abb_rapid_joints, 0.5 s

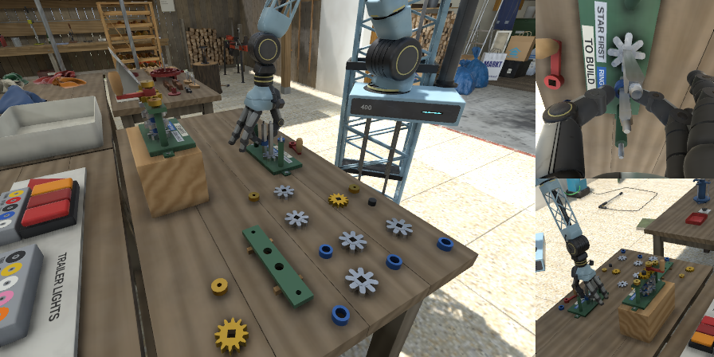R joints 47 22 -2 131 2 25 -13, 373 -367 70, 2 -3 -100, 78 -62 3, 22, tips 0 -26 176, 30 94 177, 0 19 176, -30 104 173. Torso joints 450. Base. Camera 1179 -36 436, -79 -31 -52, -36 93 -2
MoveAbsJ [47.4,21.8,-2.4,131.2,2.1,25.2,-13.3], vmax, fine, tool0;
g_MoveTo 21.9;
Set_thumb [0.0,-25.9,175.7];
Set_index [30.3,94.5,176.8];
Set_middle [0.0,19.3,176.2];
Set_ring [-30.3,104.0,172.8];
Set_torso [450.4];
Set_base [0.0,0.0,0.0];

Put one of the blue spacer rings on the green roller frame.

MoveAbsJ [47.8,25.5,-2.1,131.8,2.6,20.7,-13.8], vmax, fine, tool0;
g_MoveTo 6.8;
Set_thumb [0.0,-20.3,174.2];
Set_index [30.3,93.5,176.8];
Set_middle [0.0,11.2,173.5];
Set_ring [-30.3,108.2,169.7];
Set_base [-0.2,0.0,0.0];
